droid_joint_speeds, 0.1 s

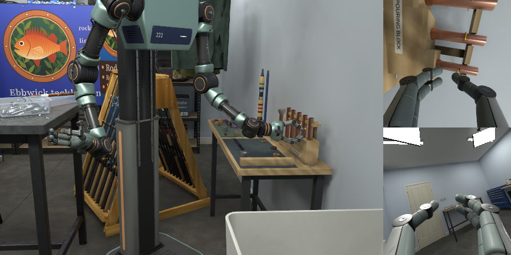R joints -41 7 69 67 103 81, 79 -489 225, 29 -84 45, -86 -44 -27, 31, tips 0 -25 145, 12 23 147, -12 23 147. L joints 1 2 60 -104 -51 -52, 513 432 143, 64 76 -12, 0 15 99, 17, tips 0 17 146, 12 -16 146, -12 -16 146. Torso joints 905. Base. Camera 1120 -992 496, -65 73 -22, 74 67 1

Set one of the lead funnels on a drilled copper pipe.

[0.00, 0.00, 0.00, 0.00, 0.00, 0.00, 0.75, 0.000, 0.000, 0.000, 0.000, 0.000, 0.000, 0.000, 0.000, 0.000, 0.01, 0.04, 0.02, 0.05, 0.02, -0.02, 0.87, 0.000, 0.000, 0.000, 0.000, 0.000, 0.000, 0.000, 0.000, 0.000, 0.000, 0.000, 0.000, 0.00]
